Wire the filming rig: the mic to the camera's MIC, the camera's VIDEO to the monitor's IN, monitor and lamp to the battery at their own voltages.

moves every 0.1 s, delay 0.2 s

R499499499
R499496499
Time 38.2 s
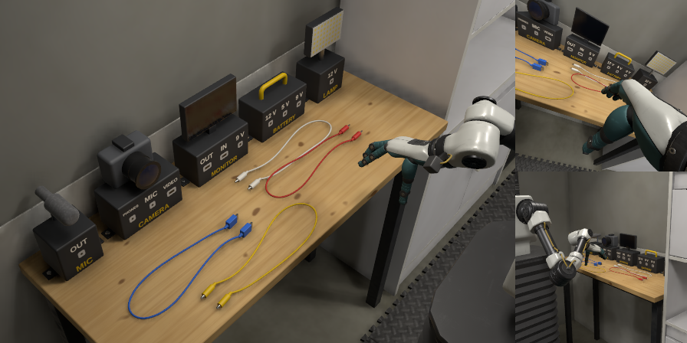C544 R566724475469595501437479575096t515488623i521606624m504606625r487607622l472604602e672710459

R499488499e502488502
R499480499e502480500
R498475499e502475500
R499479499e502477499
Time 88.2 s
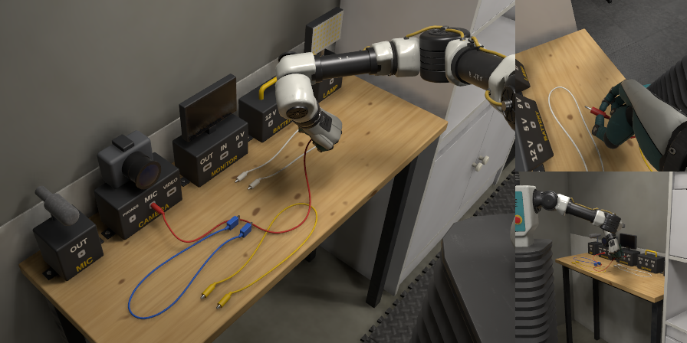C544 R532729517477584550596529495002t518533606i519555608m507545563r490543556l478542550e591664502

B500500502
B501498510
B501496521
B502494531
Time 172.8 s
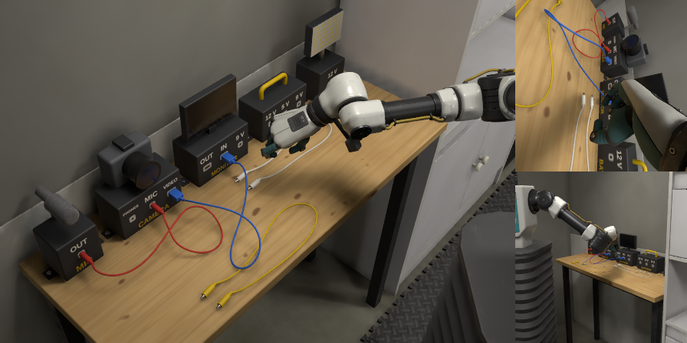C544 R513731503483593533406495466015t517526607i517568608m506543574r490540566l479539559e623682494

R495504502488512502500m500500501l500500501
R494504502488512501500i500501501r500500501
R494505502488513501500t501503499i501495499m500501499r500500499l500500499
R495505502488513501500t500502500i500499500m500501500r501500500l500500499
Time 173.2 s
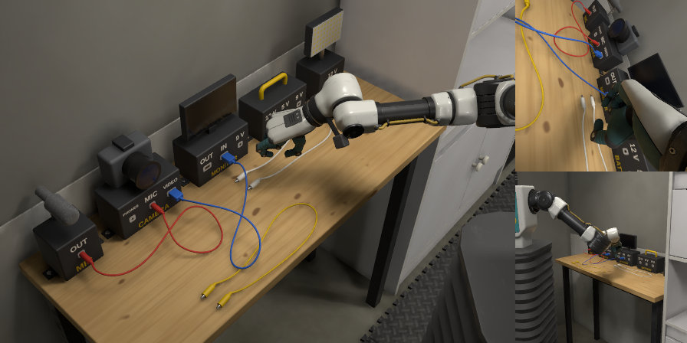C544 R511733504486597518402488485013t517526606i517566608m506543574r490540566l479539560e621685492

R495504502488513502500t500503499i500496499m500500499r500500499
R495504502488512502500t500500501i499502501m500500501r500500501l500500501
R495505502488512502500
R495505502488513501500
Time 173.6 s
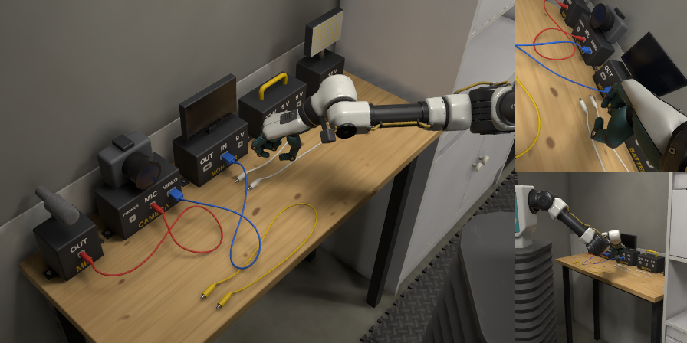C544 R508736504486599502401486507009t517529606i518563607m506544574r490540565l478539559e619688489

R495504502488513501500i500501500
R495504502488513501500
R495505502488513502500
R495505502488512502500
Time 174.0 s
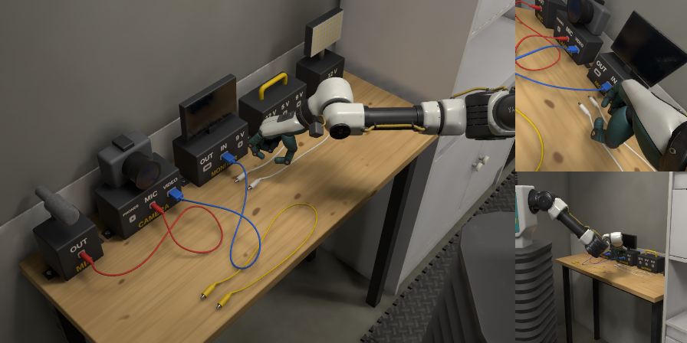C544 R506739505483598487405487528012t517528607i517566608m506544575r490540566l478539560e616690488

R496505502488512501500
R496505502488513501500
R496505502488512502500
R496505502489511502500
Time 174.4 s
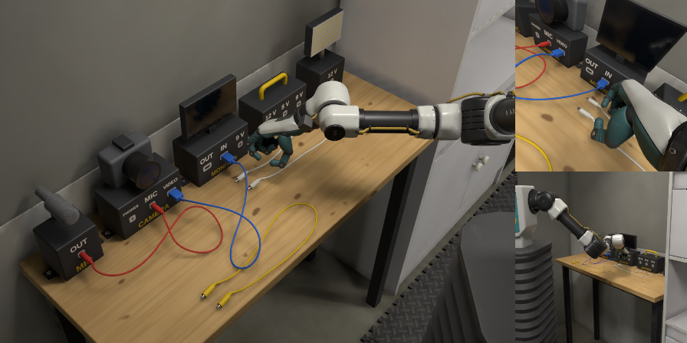C544 R504741506477594473412493547012t517528607i517566608m506544575r490540566l478539560e614692486

R497503501491509501500
R498502500494507500500
hold
hold
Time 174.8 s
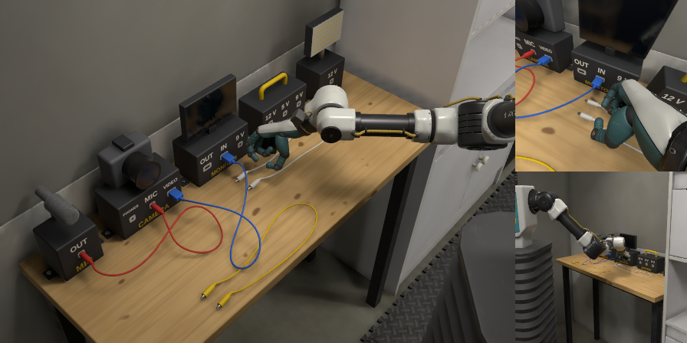C544 R502744506471588463421499561012t517528607i517566608m506544575r490540566l478539560e613694484

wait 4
R501498498
hold
R500498499
hold
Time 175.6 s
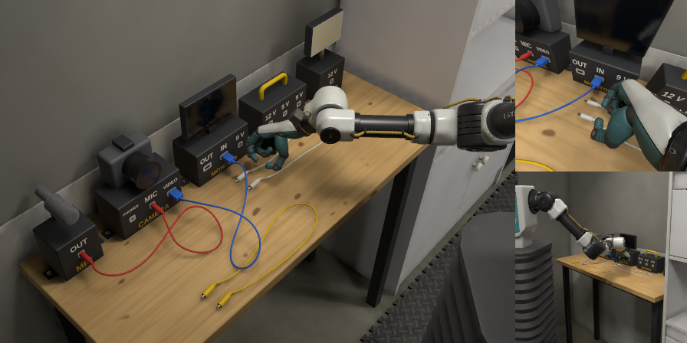C544 R502744506470588462422500562012t517528607i517566608m506544575r490540566l478539560e612694484

R499499498
R496505491500501501500
R493511486
R493513487500501500500
R495512492
